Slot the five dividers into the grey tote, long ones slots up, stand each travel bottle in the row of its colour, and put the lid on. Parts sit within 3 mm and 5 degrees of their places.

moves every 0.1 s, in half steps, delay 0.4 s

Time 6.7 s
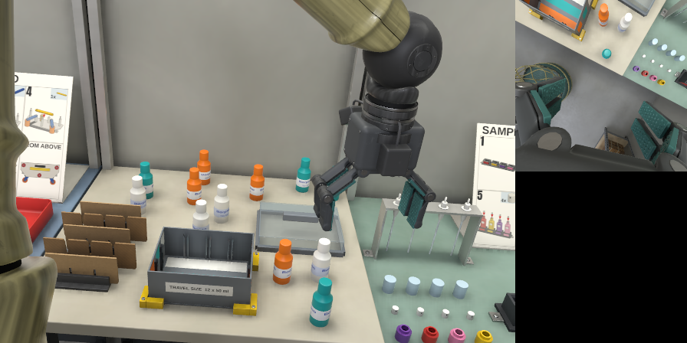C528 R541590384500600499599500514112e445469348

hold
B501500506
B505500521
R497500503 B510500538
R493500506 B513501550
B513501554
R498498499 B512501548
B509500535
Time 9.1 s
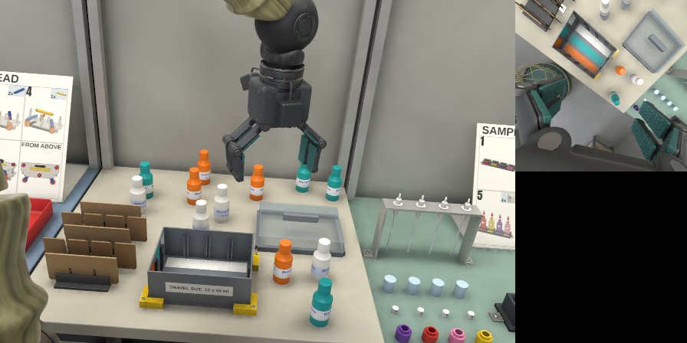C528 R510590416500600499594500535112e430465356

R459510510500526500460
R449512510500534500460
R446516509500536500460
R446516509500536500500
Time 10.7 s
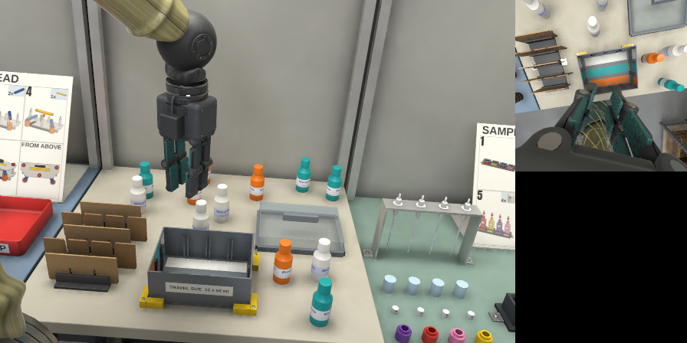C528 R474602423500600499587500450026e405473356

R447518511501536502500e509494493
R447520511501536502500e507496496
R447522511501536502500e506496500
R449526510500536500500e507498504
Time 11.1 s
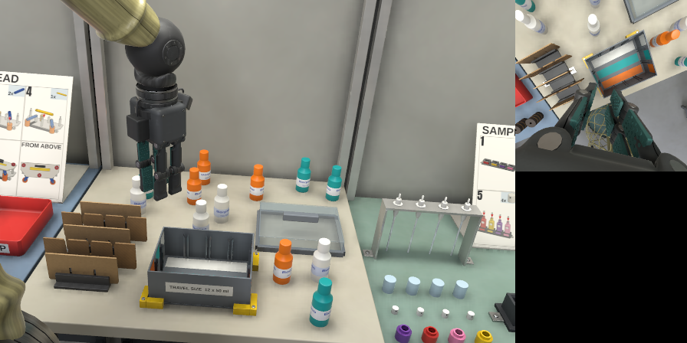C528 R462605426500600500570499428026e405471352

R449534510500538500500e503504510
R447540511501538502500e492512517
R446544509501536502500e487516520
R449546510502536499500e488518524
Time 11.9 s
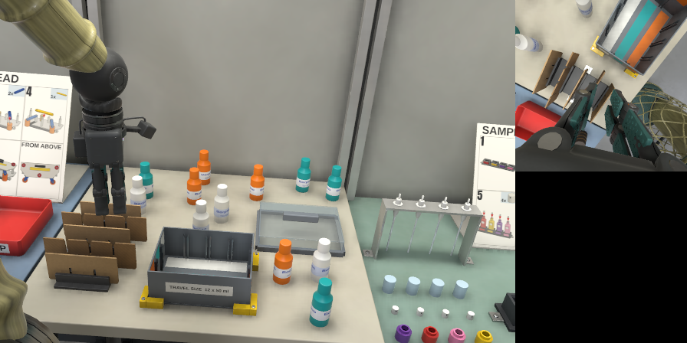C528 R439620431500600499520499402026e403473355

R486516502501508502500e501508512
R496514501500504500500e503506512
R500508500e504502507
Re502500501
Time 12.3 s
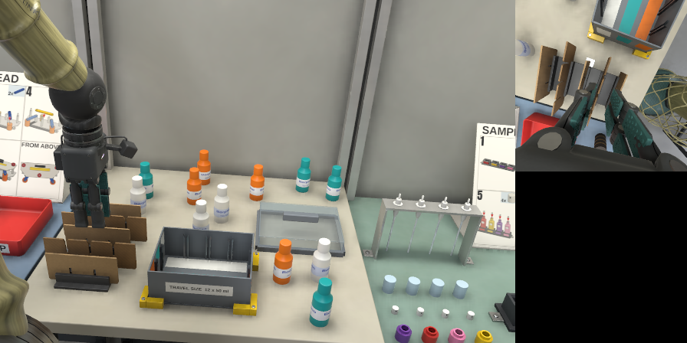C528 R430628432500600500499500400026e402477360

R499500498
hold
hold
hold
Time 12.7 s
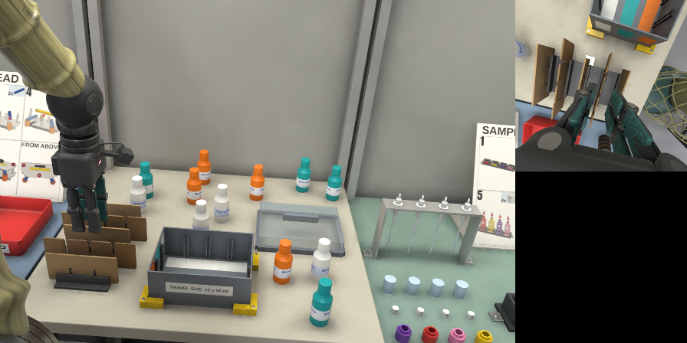C528 R429630433500600500496500400026e402478362

hold
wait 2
R498498501
hold
hold
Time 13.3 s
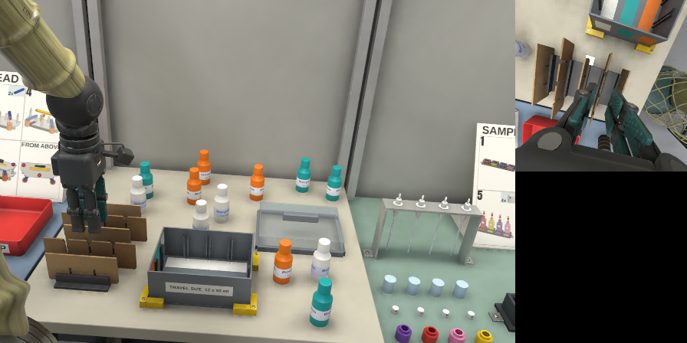C528 R429630433500600500496500400026e402478362

hold
R496522501498498501500
R492542502
R493554504
R494554502
R498544499
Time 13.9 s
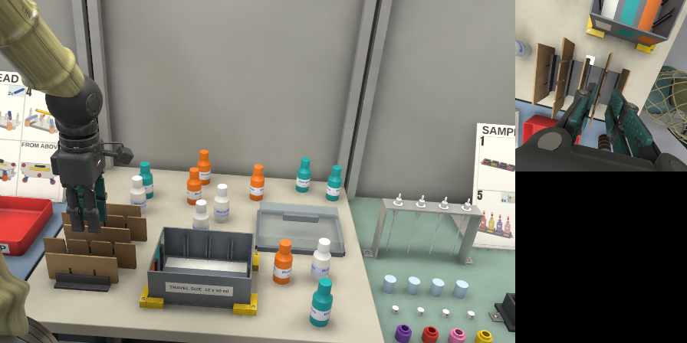C528 R429630433500600500496500400026e402478362

R498530499
R499514498
hold
R500498500
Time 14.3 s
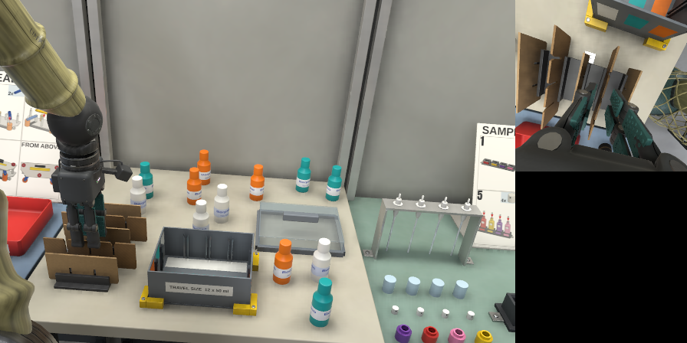C528 R427641433500600499497499400026e403483371

R500500500500500500474
hold
hold
hold
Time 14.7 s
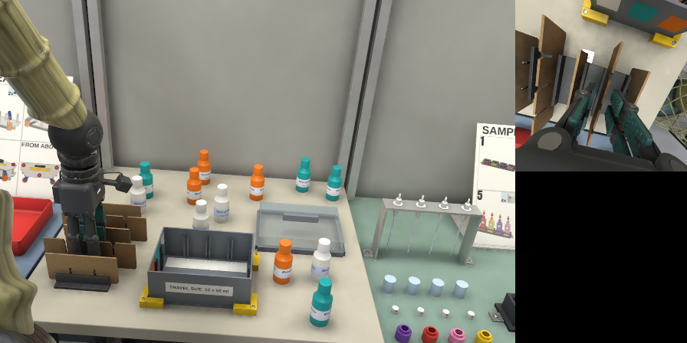C528 R427645433500600499497499400026e404485374

hold
hold
hold
hold
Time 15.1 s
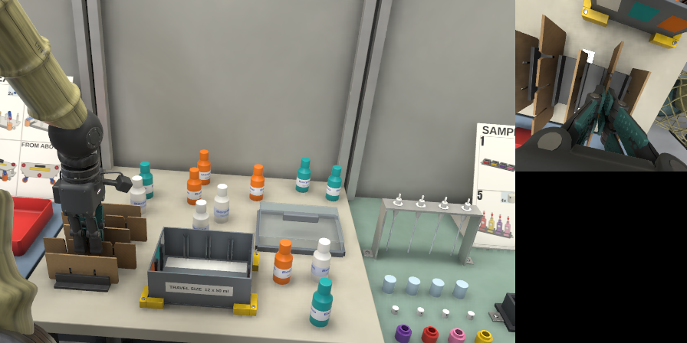C528 R427645433500600499497499400002e404485374

R500470500
R500436500
R499410496
R503400495e511450428
R527408494e533450441
R557428490
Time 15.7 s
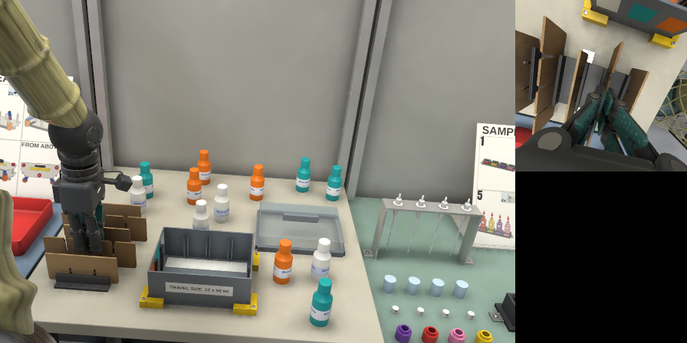C528 R427643433500600499497499400002e404484372

R582462483
R600488480
R608500479e556488515
R610502477e552492516
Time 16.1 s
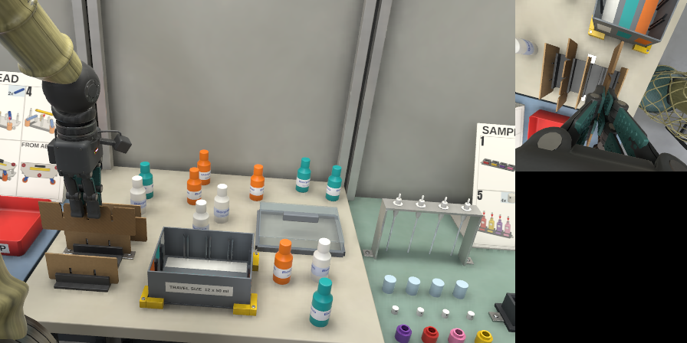C528 R430622433500600500497500400002e405473358

R607502475e561490516
R605502476e566490514
R598508480e565496515
R585516484500502500500e559500518
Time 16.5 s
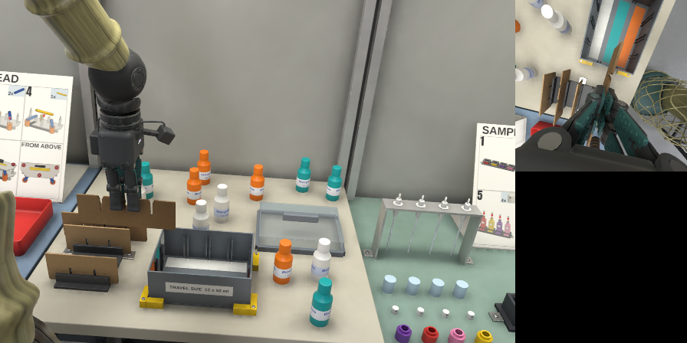C528 R451617429499600499497499400002e419468357

R559524487e545506525
R533530493e531510527
R513526496e514510521
R504518499e506506513
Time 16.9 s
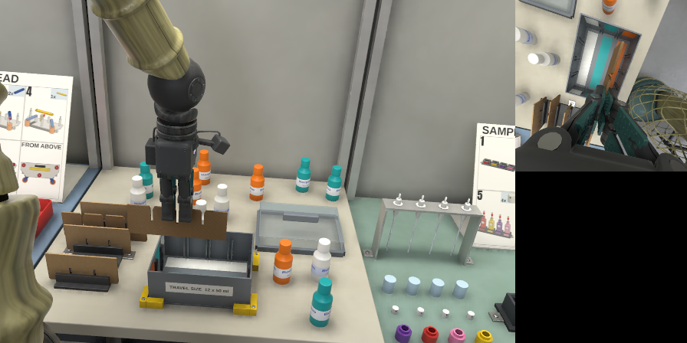C528 R471618424499600500497500400002e434466360

Re502502506
hold
hold
hold
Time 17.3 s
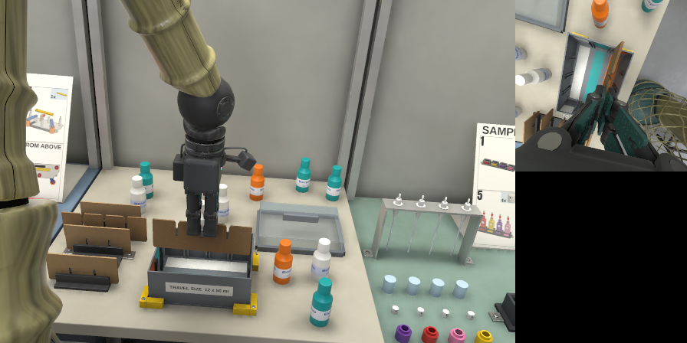C528 R482623422499600499496499400002e442468365

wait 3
R499512502501498498500
R499524504
R501532504499498498500
R501534502
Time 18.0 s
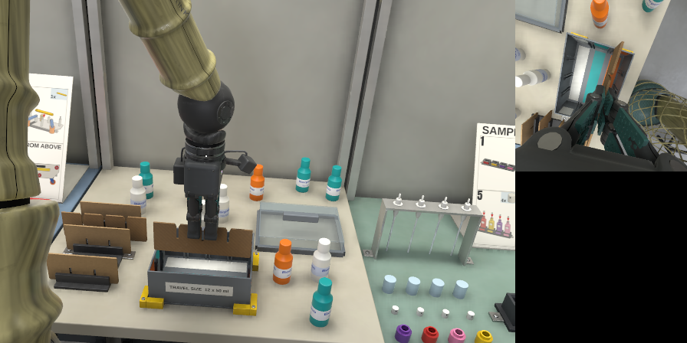C528 R482625422499600500496500400002e443468365

R499540498
R499544498
R500550500
R500552500
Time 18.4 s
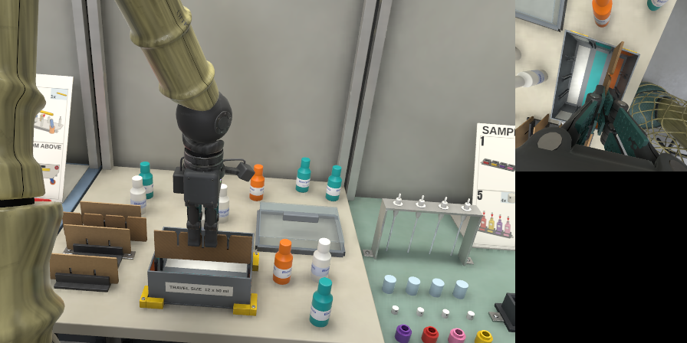C528 R482630423501600499498499400002e444470369

R500540500
R499526498
R498512499
R498504499
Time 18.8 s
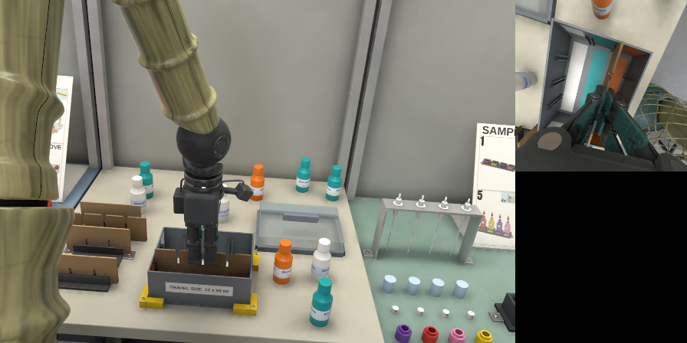C528 R482641422501600499497499400002e448475377

hold
hold
R499504498500500500512
hold
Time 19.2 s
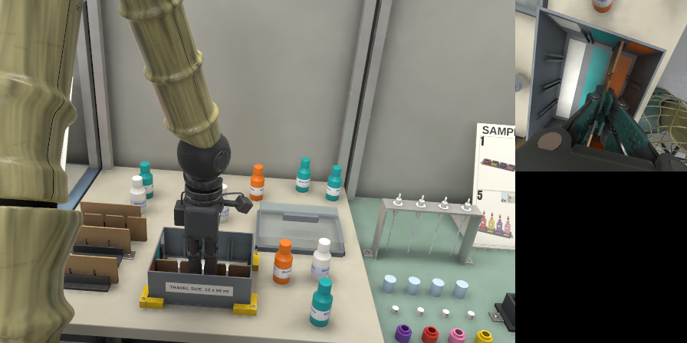C528 R482646422501600500497500400002e452478381

R500502500
hold
hold
hold
hold
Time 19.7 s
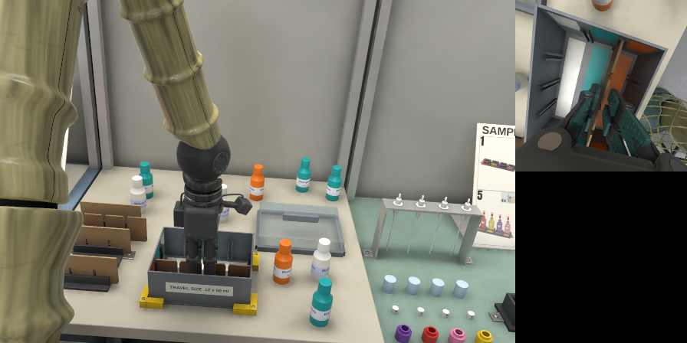C528 R482646422500600500498500400017e453479382

R500470500
R496438501
R485416504
R469416515500500500508
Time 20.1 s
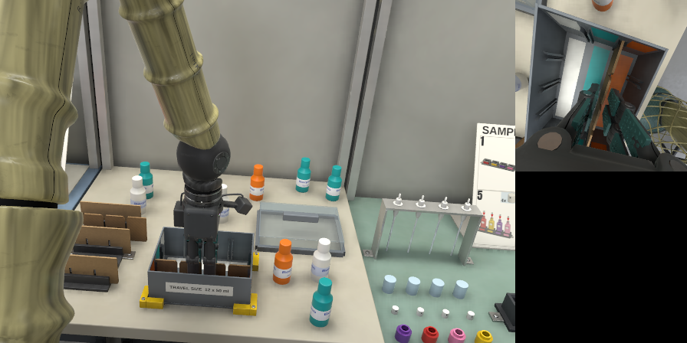C528 R482646422500600500498500400018e452479382

R443446535
R419480550
R409498559
R406500558
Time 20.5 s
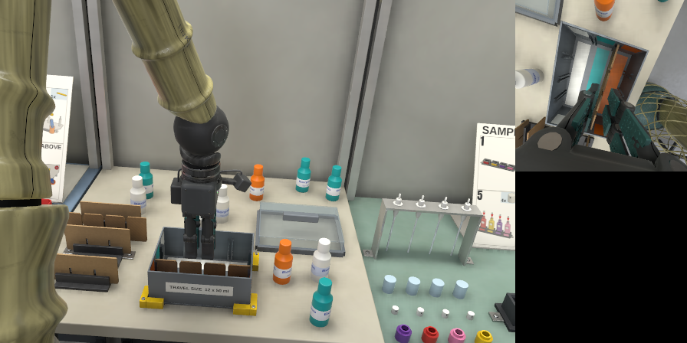C528 R481635423500600500498500400018e446473373

R408500556
R408500556502502501500
R406500558
R408502556
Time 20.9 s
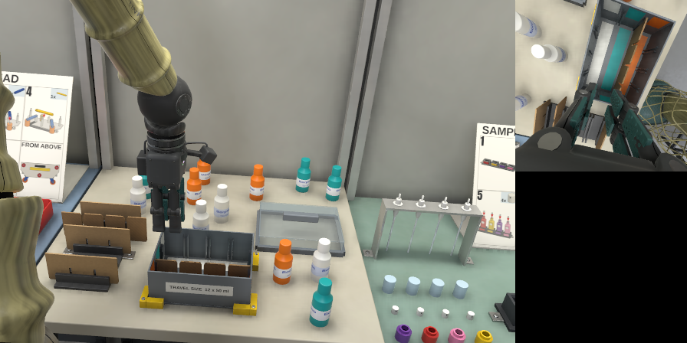C528 R463628434501600500497500400026e429473370

R417506551
R431516543
R451522531
R468526520
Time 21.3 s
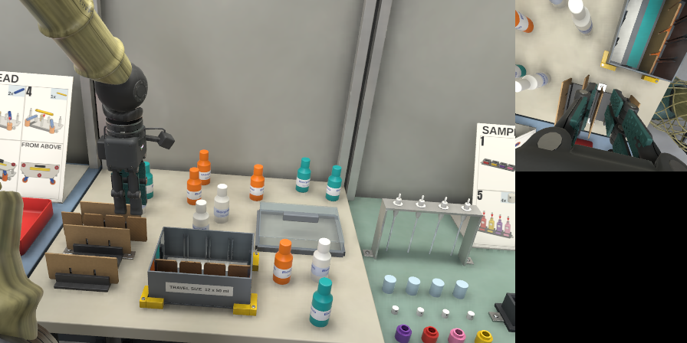C528 R445628445501600500496500400026e413479372

R484522511
R497516503
hold
hold
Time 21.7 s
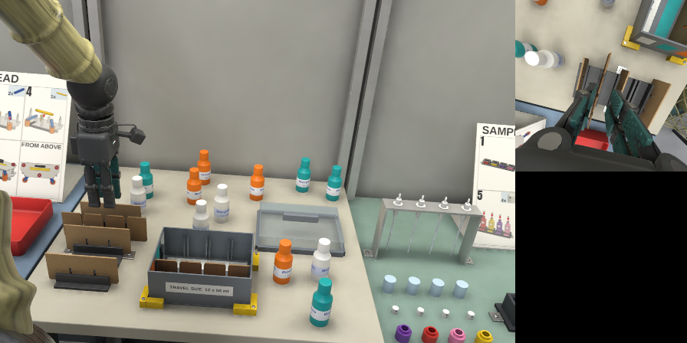C528 R429632455501600500496500400026e404486375

hold
hold
hold
hold
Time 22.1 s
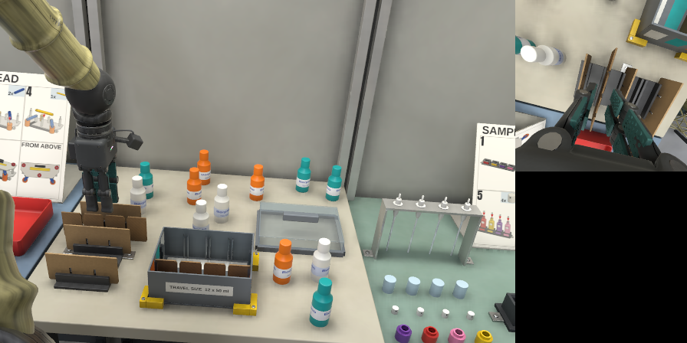C528 R428634456500600500496500400026e403488377

hold
R499516498
R499534498498500501500
R500542500
R500540500
R499530498
R501520498
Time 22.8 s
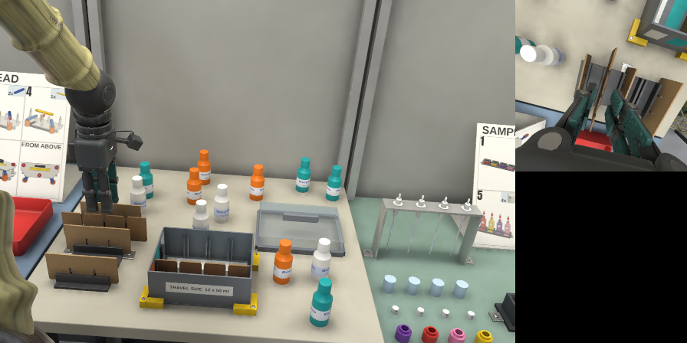C528 R428636456500600501496501400026e404488378

R500510500
R500502500
hold
R499498498500500500474
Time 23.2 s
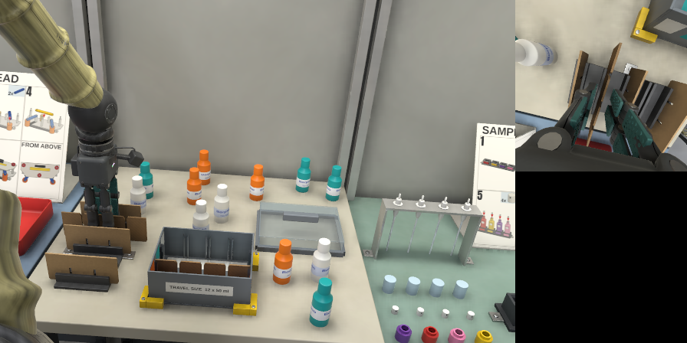C528 R428644456500600499497499400026e405493383

hold
R500500500
hold
R500500500
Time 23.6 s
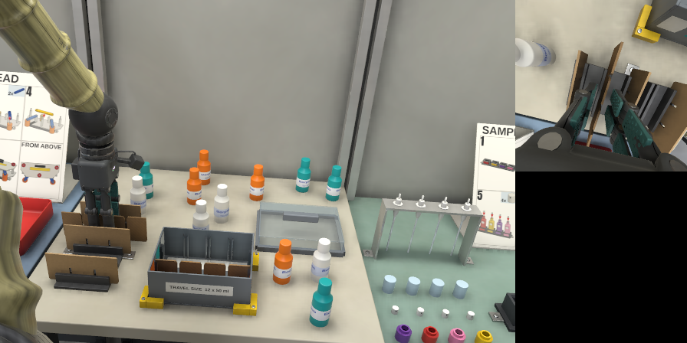C528 R428645456500600500496500400026e405493384

hold
hold
R500474500
R500446500
R499418498
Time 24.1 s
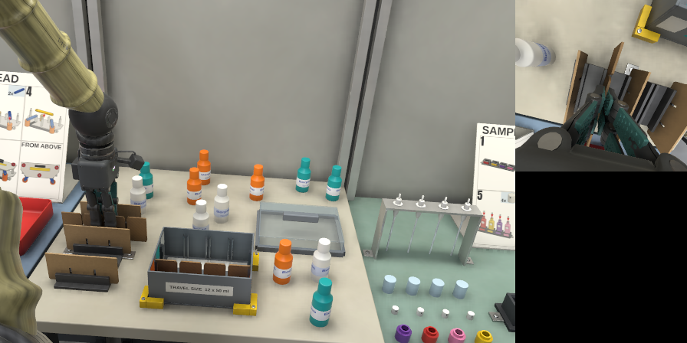C528 R428645456500600500496500400002e405493384

R501406496
R512406492
R532416487
R560448477
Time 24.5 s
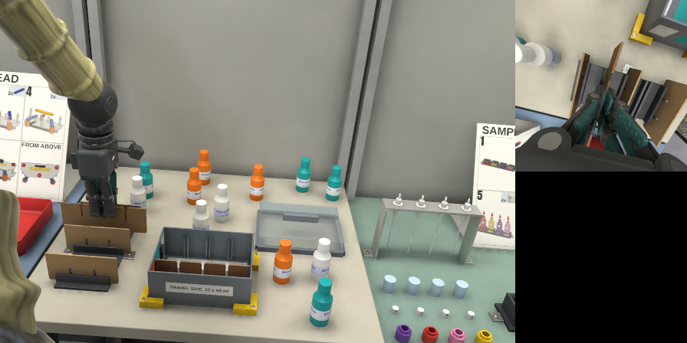C528 R428638456500600500496500400002e405490381

R582482468
R593500463
R595502462
R593498461
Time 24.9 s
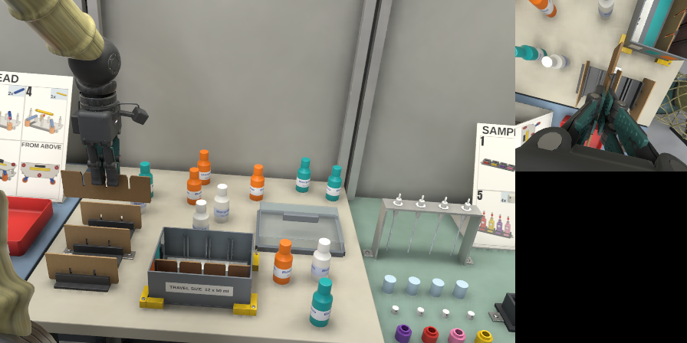C528 R433618454500600500497500400002e405481369

R593498461
R593500461
R591502463
R582508466
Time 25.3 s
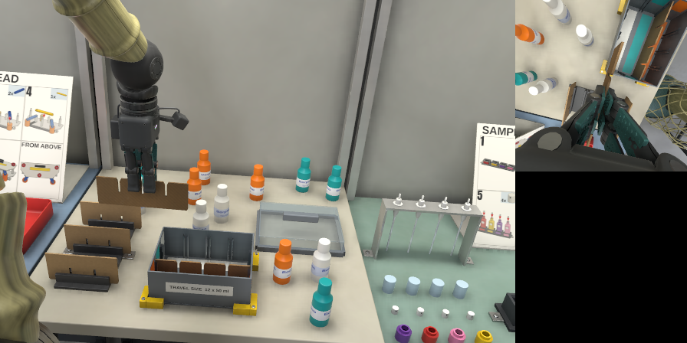C528 R454618445499600500497500400002e418475368

R567516472
R545524483
R524528491
R509524495
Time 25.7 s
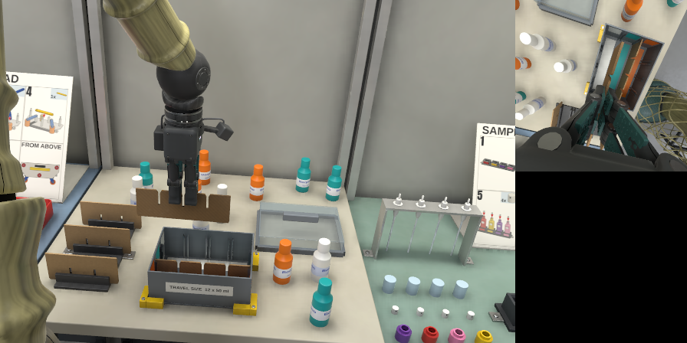C528 R472618438499600500497500400002e432470367

R501514498
R498506501
hold
hold
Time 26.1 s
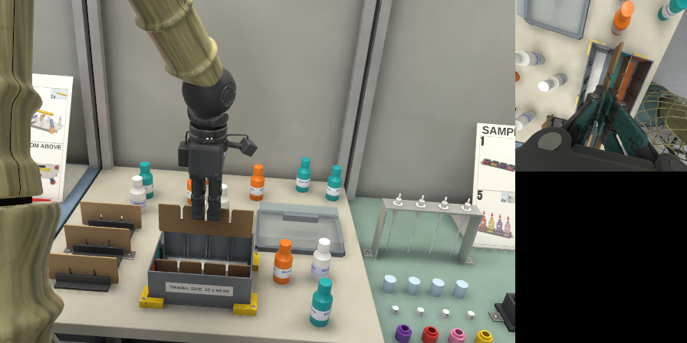C528 R483623434500600500497500400002e441471370

hold
hold
hold
hold
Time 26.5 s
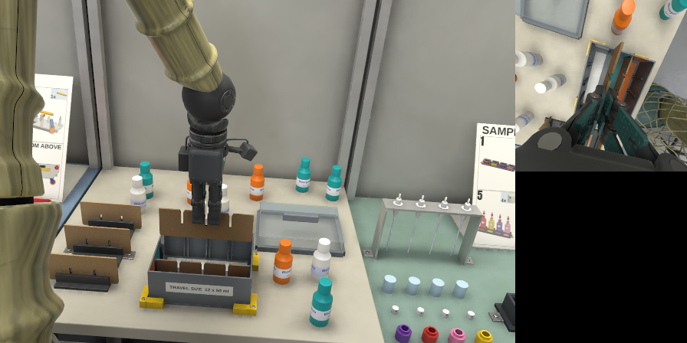C528 R483625434500600500497500400002e442472371

R500512500498498501500
R500524500
R501532502
R500534500
R499538498
R499544498
